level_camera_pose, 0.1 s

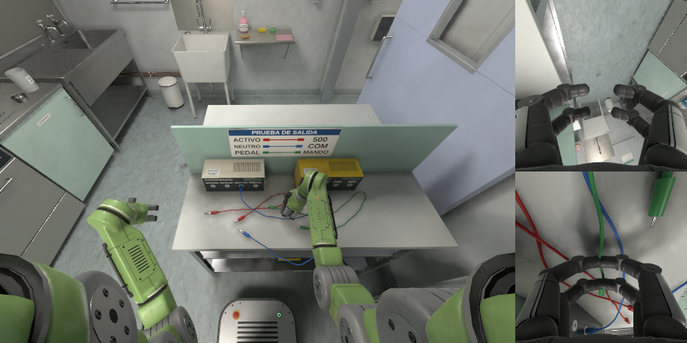R 129 790 396, -27 96 8, -27 0 -96, 0, tips 19 -5 130, 18 4 130, -18 5 131, -18 -5 131. L -429 649 321, -31 82 48, -95 -31 -8, 30, tips 19 23 131, 18 -23 131, -18 -23 131, -18 23 131. Base. Head 0 52. Camera 807, 0 79 61, 100 0 0
R532698349473596508473500404000t500500500i500500500m500500500r500500500 L393662330469582548405469492030t500500500i500500500m500500500r500500500 B500500500 E500500

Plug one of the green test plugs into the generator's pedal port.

R533698349474596507474500403000t500498497i500498494m500497493r500503493 Lm500500499r500500499
